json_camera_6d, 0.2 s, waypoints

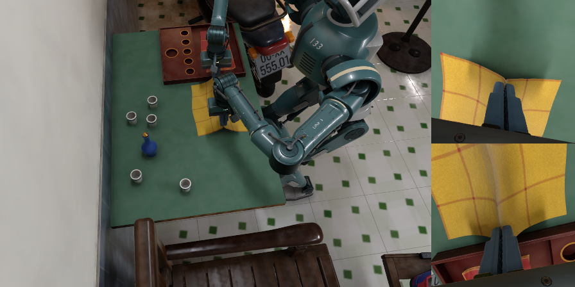R 1 -264 1337, -1 51 86, -99 10 -7, 2. L 28 -78 1226, -2 52 85, -99 11 -8, 2. Base. Camera 1067, 1 -51 -86
{"right": {"position": [0.001, -0.264, 1.337], "rotation": [0.120, 0.857, -0.502, -0.993, 0.097, -0.072], "gripper": 0.002}, "left": {"position": [0.028, -0.078, 1.226], "rotation": [0.134, 0.846, -0.516, -0.991, 0.107, -0.083], "gripper": 0.002}, "base": [0.000, 0.000, 0.000]}

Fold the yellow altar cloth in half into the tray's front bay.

{"right": {"position": [-0.002, -0.314, 1.270], "rotation": [0.120, 0.857, -0.500, -0.993, 0.092, -0.080], "gripper": 0.004}, "left": {"position": [0.027, -0.130, 1.160], "rotation": [0.130, 0.847, -0.515, -0.991, 0.105, -0.077], "gripper": 0.000}, "base": [0.000, 0.000, 0.000]}
